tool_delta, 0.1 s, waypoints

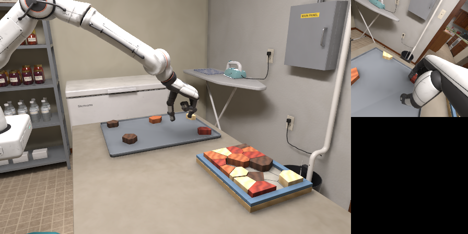R 21 350 1064, -7 98 17, 90 -1 43, 39, tips 21 24 177, 21 108 178, 9 62 105, -14 57 94, -30 55 84. Base. Camera 1283, -1 32 95, 100 2 0

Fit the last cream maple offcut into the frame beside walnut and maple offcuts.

R501500500500500500501t500500500i500500500m500500500r500500499l500501499 B501558499
